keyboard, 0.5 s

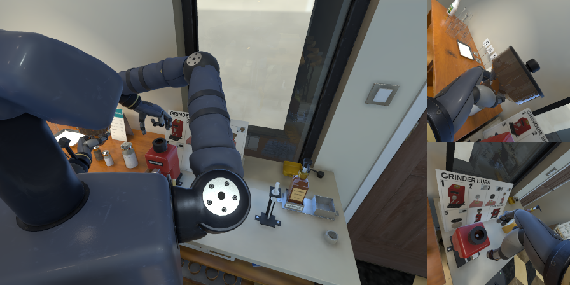R -228 438 683, 0 100 -1, 91 0 41, 75, tips 15 2 125, 24 91 126, 7 92 125, -10 40 66, -21 39 59. L -427 460 671, 53 5 85, 85 -4 -53, 18, tips 18 -38 124, 24 -80 129, 3 -63 127, -13 -113 120, -31 -111 98. Base. Camera 763, 0 59 80, 100 0 0

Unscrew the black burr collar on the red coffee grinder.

R> a5 f45 w23 e12 l1 x1 L> a64 r1 s15 q3 x15
